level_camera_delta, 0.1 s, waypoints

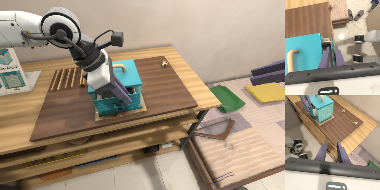R 323 222 274, -58 71 39, 56 0 83, 34. L -55 327 285, 39 92 10, 24 1 -97, 18. Base. Camera 487, 0 74 67, 100 0 0

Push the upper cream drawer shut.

R500500500 L500483499500499499500 B500500500
